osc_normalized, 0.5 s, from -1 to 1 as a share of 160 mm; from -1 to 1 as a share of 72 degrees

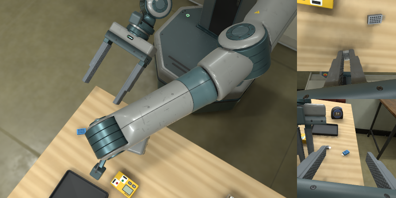R 706 19 108, 90 4 -44, 4 -100 0, 95. L 734 136 17, -33 -12 -94, 34 -94 0, 14. Camera 915 353 846, -32 -27 -91, -64 77 0

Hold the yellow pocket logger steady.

[0.000, 0.000, 0.000, 0.000, 0.000, 0.000, -0.48, 0.046, 0.049, 0.292, -0.071, -0.037, -0.058, 1.00]
